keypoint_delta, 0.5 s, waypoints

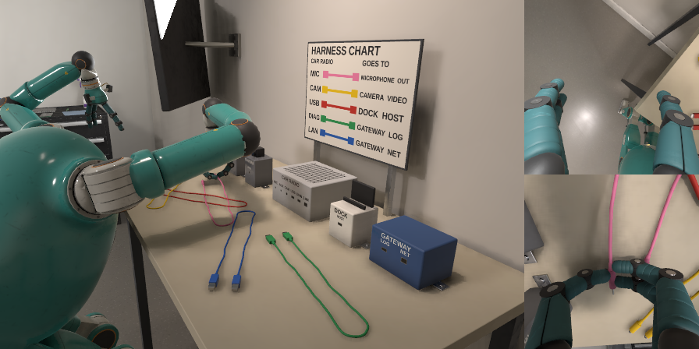R -154 416 1215, 0 100 -1, -90 0 -43, 3, tips 0 -10 128, 12 8 130, -12 11 130. L -578 267 1388, 12 97 23, 89 0 -46, 126, tips 0 75 145, 12 -74 147, -12 -74 147. Base. Camera 432, 0 31 95, 100 0 0

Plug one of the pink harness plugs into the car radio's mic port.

R501469500496501499504501503t500508495i500493496m500495497 L500500500 B500500500
